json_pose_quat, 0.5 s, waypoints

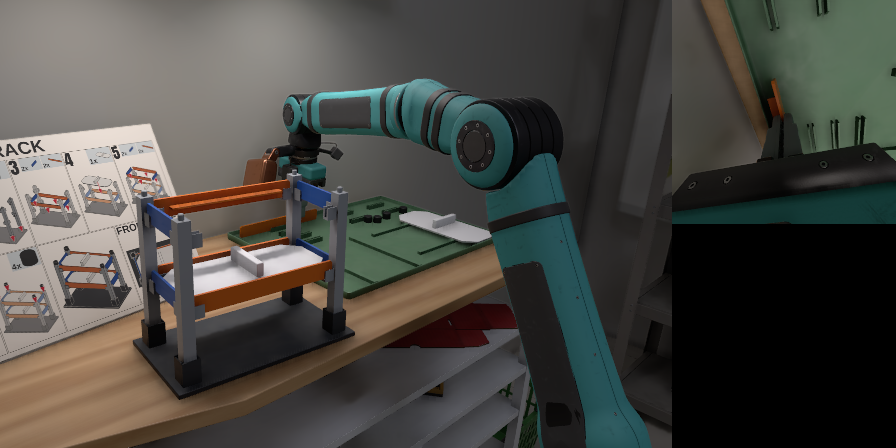R 759 -492 37, 7 -3 -100, -91 42 -8, 3. Camera 220 653 446, 34 -88 -33, -93 -38 4
{"arm": {"position": [0.759, -0.492, 0.037], "rotation": [0.022, -0.539, 0.841, -0.032], "gripper": 0.003}}

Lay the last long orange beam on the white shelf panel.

{"arm": {"position": [0.698, -0.372, 0.178], "rotation": [0.020, -0.535, 0.844, -0.024], "gripper": 0.000}}
